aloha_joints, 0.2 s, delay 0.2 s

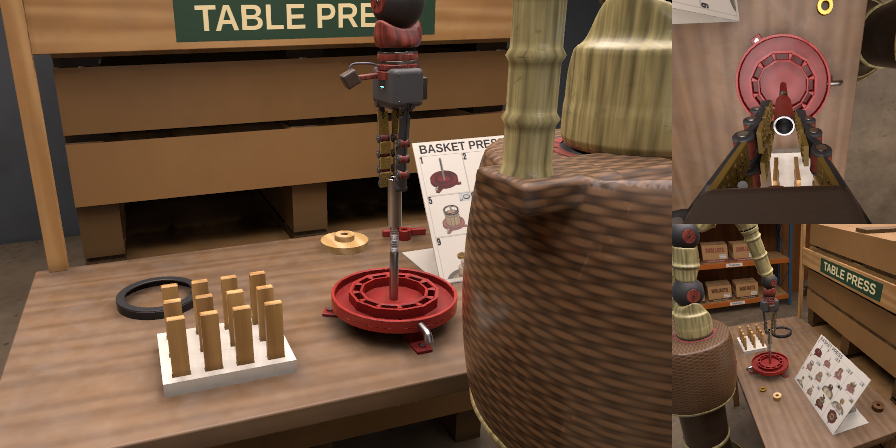R joints -14 5 43 110 1 22 105, 428 102 265, -1 0 -100, -100 3 1, 24. Torso joints 420. Base. Camera -479 544 526, 89 -33 -32, -35 -94 -2
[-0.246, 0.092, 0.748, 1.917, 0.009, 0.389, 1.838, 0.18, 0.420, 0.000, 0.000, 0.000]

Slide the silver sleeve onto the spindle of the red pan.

[-0.248, 0.243, 0.837, 1.831, 0.016, 0.230, 1.832, 0.12, 0.420, 0.000, 0.000, 0.000]
